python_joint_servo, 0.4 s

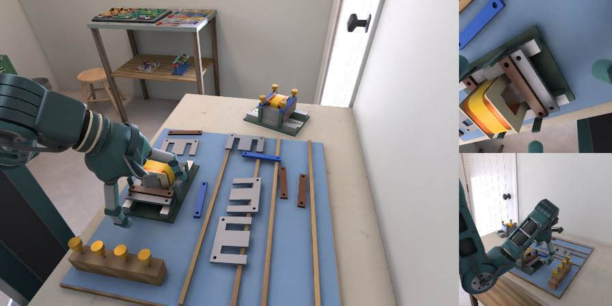R joints 18 3 126 41 -98 152, 405 4 84, 0 23 -97, -85 -51 -12, 126, tips 0 -78 151, 59 34 152, -59 34 153. Torso joints 667. Base. Camera 665 -288 455, -21 74 -64, 97 25 -3
arm.servo_j([0.314, 0.056, 2.197, 0.718, -1.713, 2.657])
arm.gripper.move(0.126)
arm.move_thumb(0.000, -0.078, 0.151)
arm.move_index(0.059, 0.034, 0.152)
arm.move_middle(-0.059, 0.034, 0.153)
torso.move(0.667)
base.move(0.000, 0.000, 0.000)

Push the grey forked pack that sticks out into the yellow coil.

arm.servo_j([0.285, 0.007, 2.131, 0.856, -1.582, 2.719])
arm.gripper.move(0.120)
arm.move_thumb(0.000, -0.069, 0.153)
arm.move_index(0.059, 0.035, 0.152)
